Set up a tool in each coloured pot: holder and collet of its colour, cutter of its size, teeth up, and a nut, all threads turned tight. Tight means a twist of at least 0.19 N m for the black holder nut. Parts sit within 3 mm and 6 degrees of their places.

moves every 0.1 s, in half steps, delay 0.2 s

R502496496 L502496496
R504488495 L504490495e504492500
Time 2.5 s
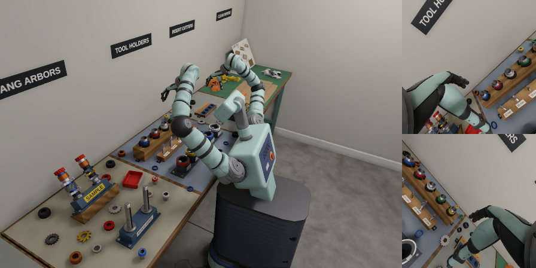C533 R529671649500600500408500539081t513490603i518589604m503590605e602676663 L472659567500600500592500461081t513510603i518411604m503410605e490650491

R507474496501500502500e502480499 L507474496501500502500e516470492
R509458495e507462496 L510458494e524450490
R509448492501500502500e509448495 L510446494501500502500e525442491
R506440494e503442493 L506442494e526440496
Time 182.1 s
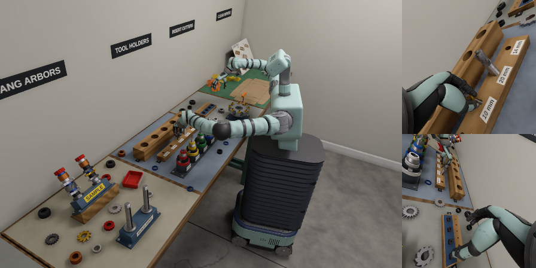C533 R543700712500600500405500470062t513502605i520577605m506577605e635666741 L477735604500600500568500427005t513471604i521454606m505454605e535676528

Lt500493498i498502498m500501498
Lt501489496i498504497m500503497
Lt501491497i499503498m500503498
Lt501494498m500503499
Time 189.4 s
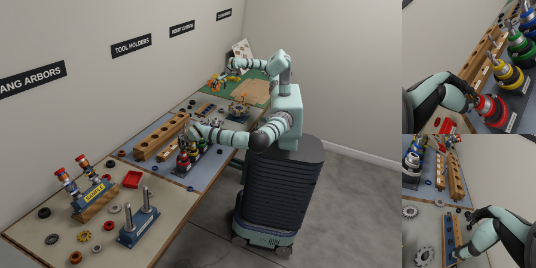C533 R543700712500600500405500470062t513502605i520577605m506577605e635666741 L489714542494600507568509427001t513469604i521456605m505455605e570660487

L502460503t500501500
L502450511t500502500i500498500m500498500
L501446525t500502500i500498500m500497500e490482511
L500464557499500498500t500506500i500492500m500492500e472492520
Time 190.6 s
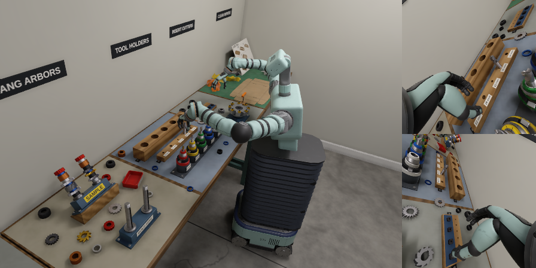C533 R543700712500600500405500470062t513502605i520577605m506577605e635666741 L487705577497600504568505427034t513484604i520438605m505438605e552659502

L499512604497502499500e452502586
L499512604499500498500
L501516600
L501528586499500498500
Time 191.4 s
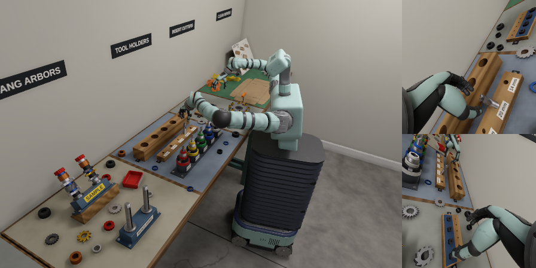C533 R543700712500600500405500470062t513502605i520577605m506577605e635666741 L486717622500600500567500426034t513484604i520438605m505438605e533666538

L502536496
L501520497
hold
L503498498
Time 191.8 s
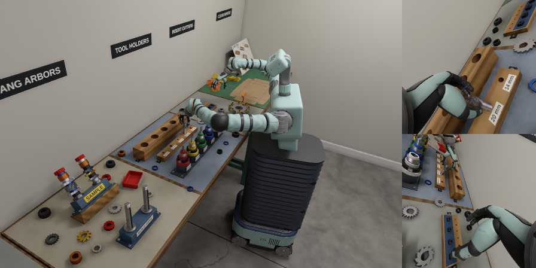C533 R543700712500600500405500470062t513502605i520577605m506577605e635666741 L486727622500600500567500426034t513484604i520438605m505438605e533671538

hold
hold
hold
hold
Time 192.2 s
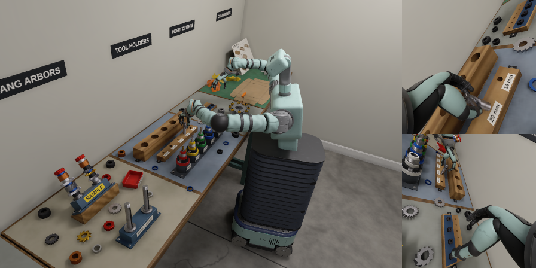C533 R543700712500600500405500470062t513502605i520577605m506577605e635666741 L486727622500600500568500426034t513484604i520438605m505438605e533671538

hold
L502496496
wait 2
L501498494t500497500i500502500m500503500
L500496493t500495500i500504500m500505500
L501496494
Lt500496500i500504500m500505500
Lt500497500i500504500m500505500
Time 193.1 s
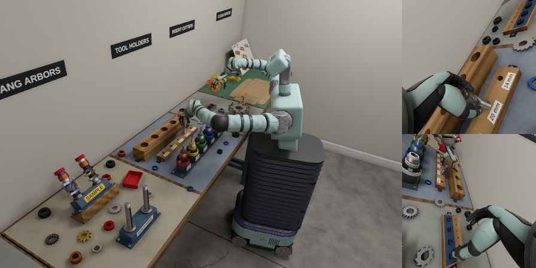C533 R543700712500600500405500470062t513502605i520577605m506577605e635666741 L486727621500600500568500426028t513481604i520440605m505441605e533671537

Lt499497500i500504500m500505500
Lt499497500i500504500m500505500
Lt500497500i500504500m500505500
Lt500496500i500504500m500505500
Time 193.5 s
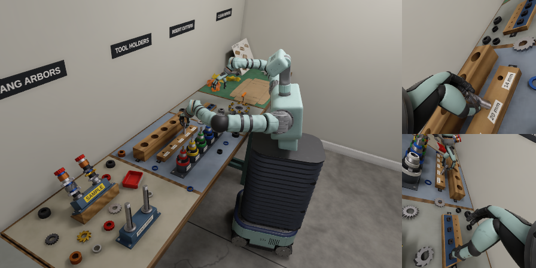C533 R543700712500600500405500470062t513502605i520577605m506577605e635666741 L486727621500600500568500426021t513478604i520444605m505446605e533671537

Lt500501500i500504500m500500499
Lm500499499
Lt500496499i500501500m500503499
Lt501490498i499502499m500505499
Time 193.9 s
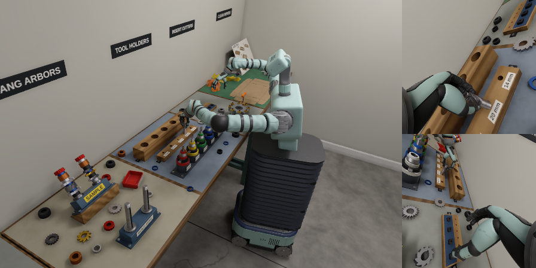C533 R543700712500600500405500470062t513502605i520577605m506577605e635666741 L486727621500600500568500426016t513477605i520448605m505449605e533671537

L501496497t501493499i500500499m500504500
L502484496t501494499i499501499m500503499
L503470498t500494498i499503499m500504498
L506446499
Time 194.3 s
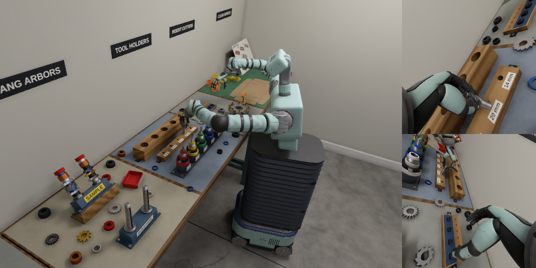C533 R543700712500600500405500470062t513502605i520577605m506577605e635666741 L486727621500600500568500426014t513476604i520448605m506449606e533671537

L512426500e503458501
L536422506t501495499i500505499m499502500
L563430511t501495499m499502499
L581438513t500504502i501498501m500499502
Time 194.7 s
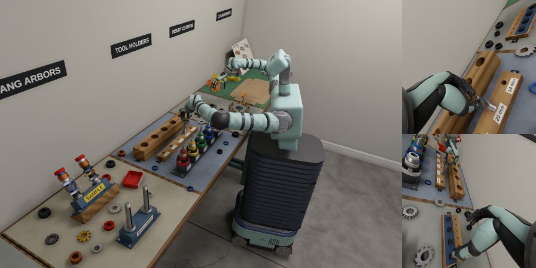C533 R543700712500600500405500470062t513502605i520577605m506577605e635666741 L487717621500600501568501426007t513471603i519450605m506453604e534664537

L591444514t500501502i500502501m500502501
L594448515t499501502
L595450517499500498500t500497500i500504500m500504500
L595450517t500495500i500505500m500503500
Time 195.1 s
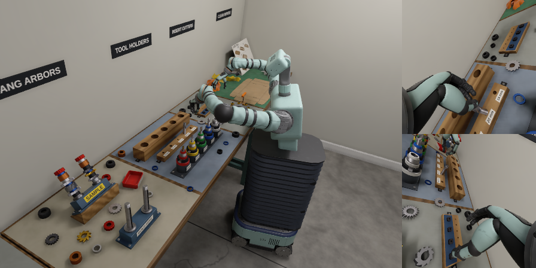C533 R543700712500600500405500470062t513502605i520577605m506577605e635666741 L506702625499600501568501426006t513471604i520451605m505454605e537651534

L595452517t500495500i500505500
L584464514
L570482511t500497500m500499500
L546502507t500496499i500503499m500502499
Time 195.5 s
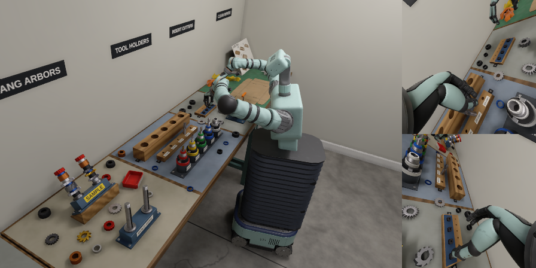C533 R543700712500600500405500470062t513502605i520577605m506577605e635666741 L526692629499600500568501426000t513467604i520456606m505457605e540641537

L522514501t501492497i499505498m500505498
L508512498t501489496i498506498m500506498
L503504498t500497498i499502499m500502499
Lt500498499
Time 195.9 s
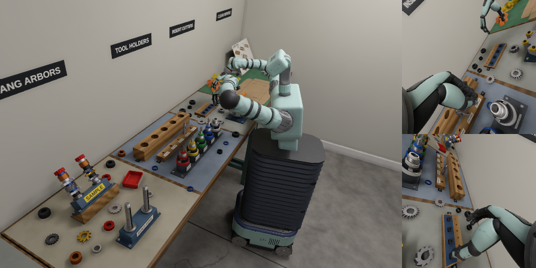C533 R543700712500600500405500470062t513502605i520577605m506577605e635666741 L534693631500600500568500426000t513464604i520458605m505459605e540640539

hold
hold
hold
Lt500496499
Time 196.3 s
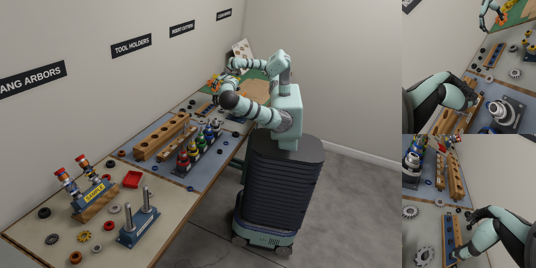C533 R543700712500600500405500470062t513502605i520577605m506577605e635666741 L534693631500600500568500426000t513465604i520458605m505459604e540640539

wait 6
R488506507500510500500 L474508492t500499499i500501500m500499500
R473516517500522500500 L442518486t500507500i501492501m500491501
R461522524500530500500 L420528481t500516501i501484501m501484501
R454526528500534500500e476520503 L407532480t500518500i500482500m500481500e489540486
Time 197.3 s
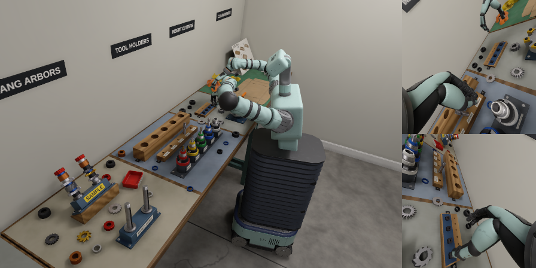C533 R541702714500600500403500475062t513502605i520577605m506577605e634667741 L530695630500600500568500426000t513465604i520457605m505458605e540641539

R451528530503536501500e454542498 L403534480t500514500i499485499m500486500
R452526532503538501500 L405534479i499492499
R452528532501538502500 L405534479
R452530532501538502500 L405538479
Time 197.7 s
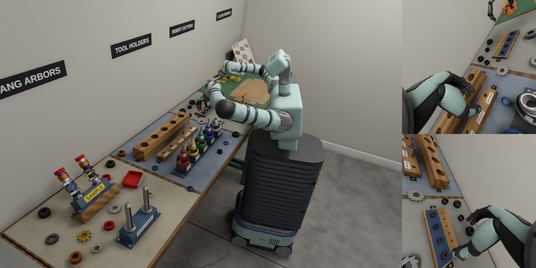C533 R529709722500600500400500505062t513502605i520577605m506577605e623676741 L507703626501600500567499426032t513483604i520439605m506438605e537652535

R452528532503538501500 L416546481
R452528532503538501500 L432556485
R452528532501538502500 L461560491
R451528530501538502500 L488558496
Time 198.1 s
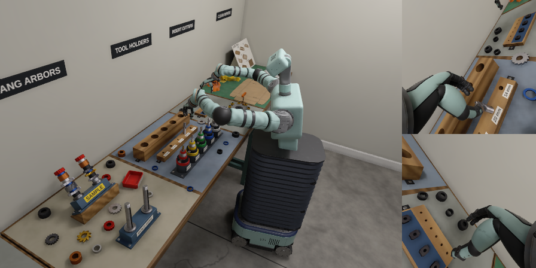C533 R519715728501600500404501529062t513502605i520577605m506577605e615682739 L490713622501600500568499426034t513484604i520437605m506438605e535660536

R452528532501538502500 L502550499
R452528532503538501500 L503538498
R453530531503538501500 L503518498
R455532530501538502500
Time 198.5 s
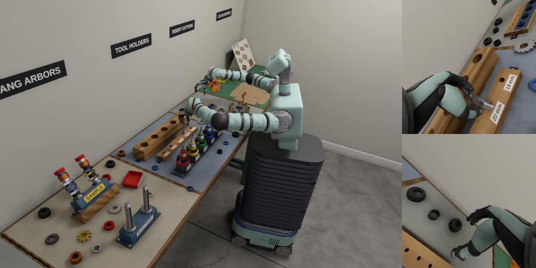C533 R506723737501600500419501558062t513502605i520577605m506577605e599688732 L486726622500600500568500426034t513484604i520437605m506437605e533669538

R458536528501538502500
R465542524503536501500
R478538514503528501500
R491528505501520502500
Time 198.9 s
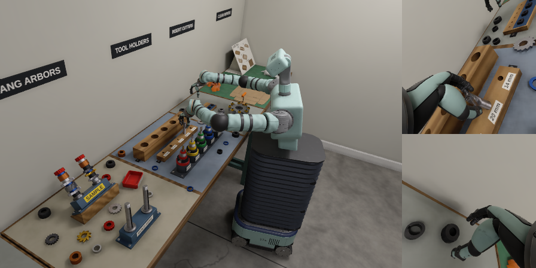C533 R497732743501600499438501579062t513502605i520577605m506577605e587692723 L486727622500600500568500426034t513484604i520437605m506437605e533670538

R500514500501510502500
hold
hold
L502498499
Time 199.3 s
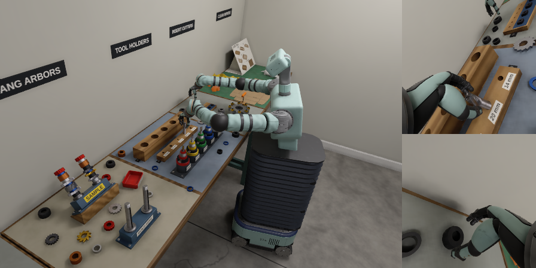C533 R495737744500600500446500584062t513502605i520577605m506577605e584693720 L486727622500600500568500426034t513484604i520437605m506437605e533669538

hold
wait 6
Lt500495500i500504500m500505500
hold
Li500504500m500505500
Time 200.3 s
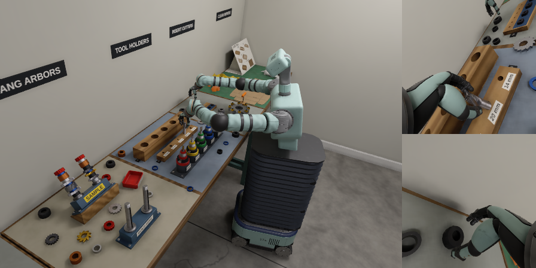C533 R495737744500600500446500584062t513502605i520577605m506577605e584693720 L486727622500600500568500426034t513484604i520437605m506437605e533670538

Lt500496500i500504500m500505500
Lt500497500i500504500m500505500
Lt500497500i500504500m500505500
Lt500496500i500504500m500505500
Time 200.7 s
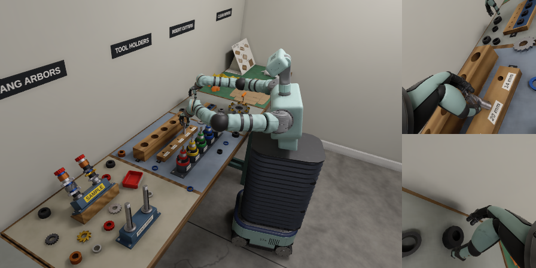C533 R495737744500600500446500584062t513502605i520577605m506577605e584693720 L486727622500600500568500426023t513479604i520443605m506444605e533670538

Li500504500m500505500
Lt500499500i500504500m500501500
Lt500501500i500504500
Li500505500
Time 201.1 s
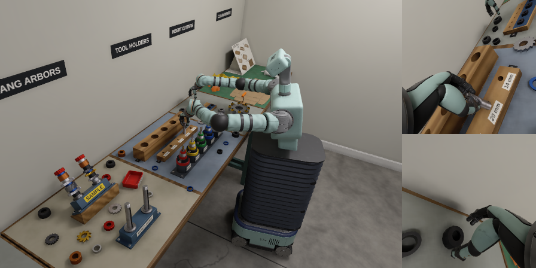C533 R495737744500600500446500584062t513502605i520577605m506577605e584693720 L486727622500600500568500426016t513477605i520447605m506448606e533670538

Lt500497499i500501500m500503499
Lt500492498i500501499m500505498
hold
Lt501492499i499502499
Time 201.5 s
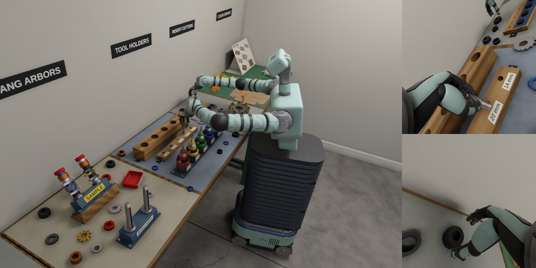C533 R495737744500600500446500584062t513502605i520577605m506577605e584693720 L486727622500600500568500426016t513478605i520450606m506448606e533670538

R503494498 Lt501492498
L503490498
L502476496i500503499m499505498
L503454498t500492498
L507432500t500491498i500504499
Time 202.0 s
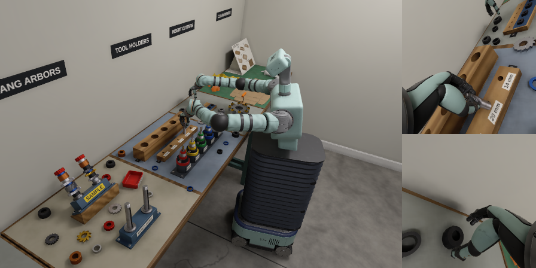C533 R495737744500600500446500584062t513502605i520577605m506577605e584693720 L486727622500600500568500426014t513475604i520449605m506449605e533669538

L525422503t500490498m500506498
R503496498 L555422509i499504499
L576430512t500490497i499505498m500507497
L588440514
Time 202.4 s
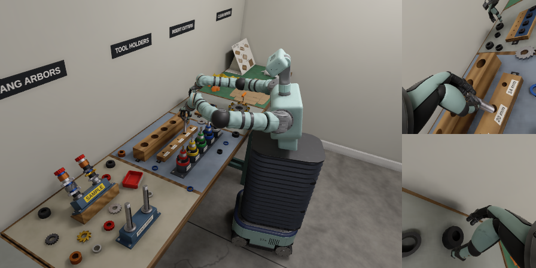C533 R495737744500600500446500584062t513502605i520577605m506577605e584693720 L490713622500600500568500426013t513475604i520449605m505449606e535660536

L594446515e511452503
L595446517e513446506
L595448517
L595448517
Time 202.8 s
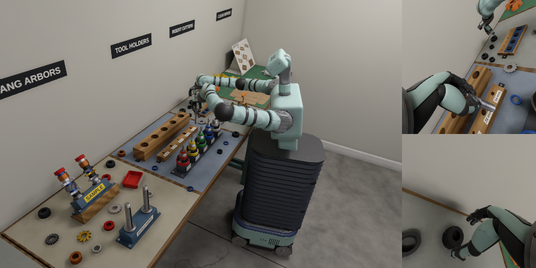C533 R495737744500600500446500584062t513502605i520577605m506577605e584693720 L506702625500600500568501426013t513475604i520450605m505449605e537652535

L589456515
L578474513
L556492508
L530508503
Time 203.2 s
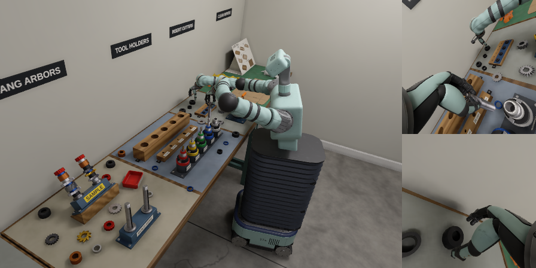C533 R495737744500600500446500584062t513502605i520577605m506577605e584694720 L526692629499600500568501426013t513475604i520450605m505449605e540641537

L512512500
hold
L503498498
hold
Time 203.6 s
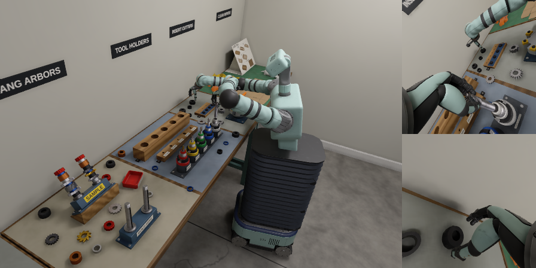C533 R495737744500600500446500584062t513502605i520577605m506577605e584694720 L534693631500600500568500426013t513475604i520450605m505449605e541639539

hold
hold
hold
L502506499
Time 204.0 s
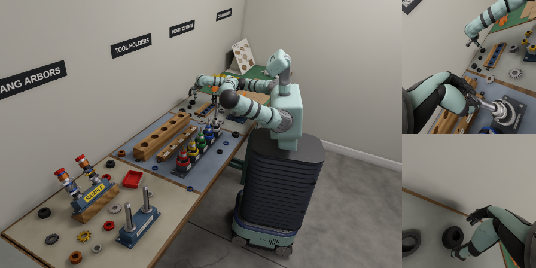C533 R495737744500600500446500584062t513502605i520577605m506577605e584694720 L534693631500600500568500426013t513475604i520450605m505449605e541639539

L501512502
L500508500
hold
hold
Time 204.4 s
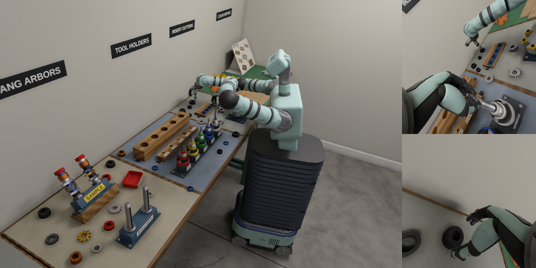C533 R495737744500600500446500584062t513502605i520577605m506577605e584694720 L534695631500600500568500426013t513475604i520450605m505449605e540640540

L503494498
hold
hold
hold
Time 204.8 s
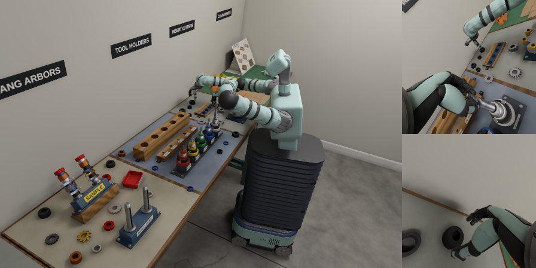C533 R495737744500600500446500584062t513502605i520577605m506577605e584694720 L534695631500600500568500426013t513475604i520450605m505449605e540640540

L502498496
L502500496
L501502497t501489497i499504499
L501504497
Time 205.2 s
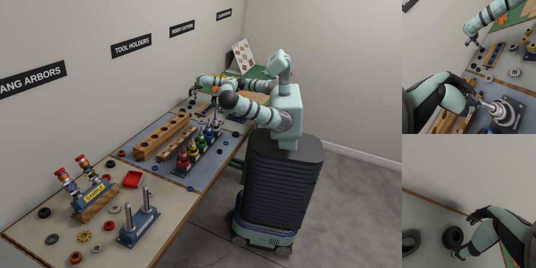C533 R495737744500600500446500584062t513502605i520577605m506577605e584694720 L534696631500600500568500426013t513475604i520450605m505449605e540640540

L502506496
L503508498
L503508498
L503506498
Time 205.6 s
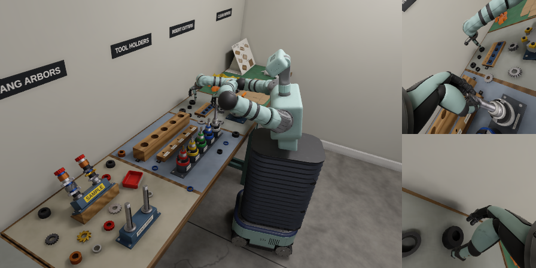C533 R495737744500600500446500584062t513502605i520577605m506577605e584694720 L534698631500600500568500426013t513475604i520450605m505449605e539641540

L502506499
L502506499
L503506498
L503508498
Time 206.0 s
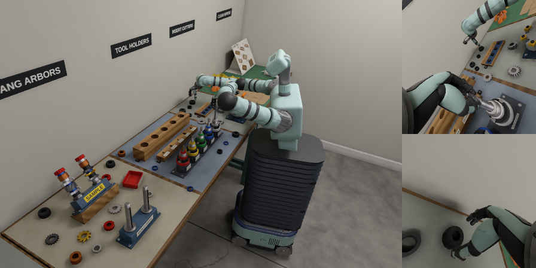C533 R495737744500600500446500584062t513502605i520577605m506577605e584694720 L534700631500600500568500426013t513475604i520450605m505449605e539643541

L503508498
L503506498
L503506498
L503506498
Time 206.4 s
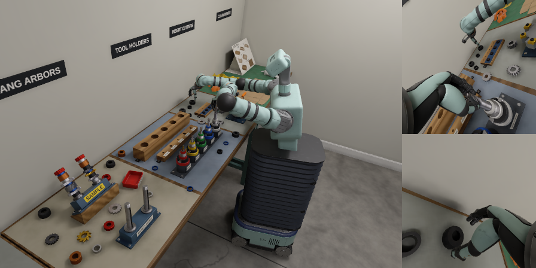C533 R495737744500600500446500584062t513502605i520577605m506577605e584694720 L534702631500600500568500426013t513475604i520450605m505449605e538644541

L502506496
L502508496
L502504499
L502500499
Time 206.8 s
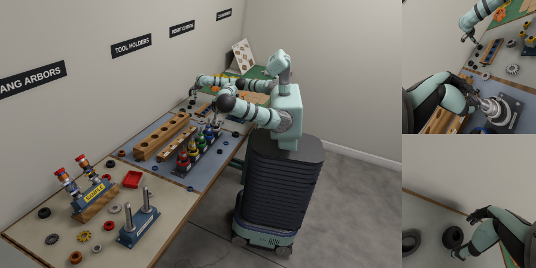C533 R495737744500600500446500584062t513502605i520577605m506577605e584694720 L534705631500600500568500426013t513475604i520450605m505449605e538646541

hold
hold
L502494496t501492498i499503499m500505498
L502486499t500497500i500501500m500502500
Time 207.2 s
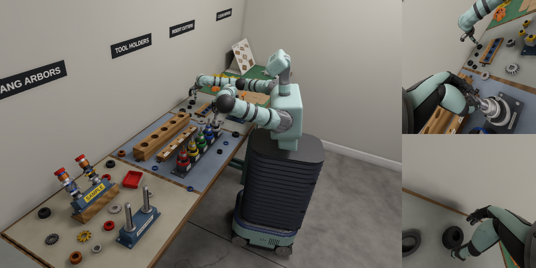C533 R495737744500600500446500584062t513502605i520577605m506577605e584694720 L534706631500600500568500426013t513475604i520450605m505449605e537646541

L502472499t500501500i500499500m500499500
L503460498t500501500i500499500m500499500
L511452498500504500500t500502500i500498500m500498500
L523452500500510500500t500502500i500497500m500498500
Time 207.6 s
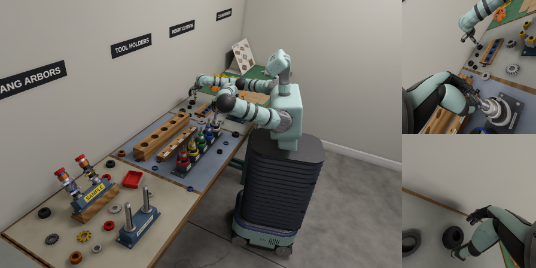C533 R495737744500600500446500584062t513502605i520577605m506577605e584694720 L534702631500600500568500426016t513477605i520449605m506448606e539643541

L546478502500518500500t500505500i500493500m500493500
L570506504500524500500t500510499i500488500m500488499
L586528506500528500500t500515499i500483500m500484499
L591542507500532500500t500518500i500481500m500482500
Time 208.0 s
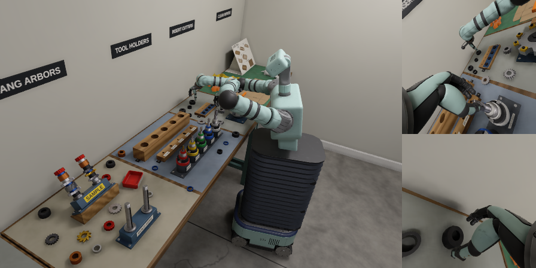C533 R495737744500600500446500584062t513502605i520577605m506577605e584694720 L540696632500600500562500421021t513479605i520446605m506445606e540640540

L586554506500532500500t500512500
L578566504500532500500
L563578503501534497500
L550588502501534497500
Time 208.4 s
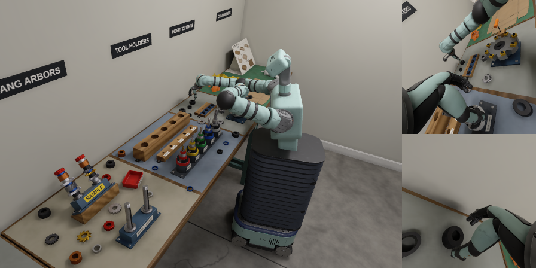C533 R495737744500600500446500584062t513502605i520577605m506577605e584694720 L560707634499600500540500408059t513497604i520425605m506425606e536647548

L535594500500532500500
L522592498500530500500
L512572497502524499500
L506550499502516499500
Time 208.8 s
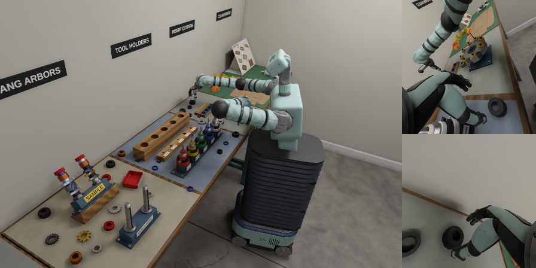C533 R495737744500600500446500584062t513502605i520577605m506577605e584694720 L569724635500600500518500402062t513498604i520424605m506424606e533662552

L503524498500508500500
hold
hold
hold
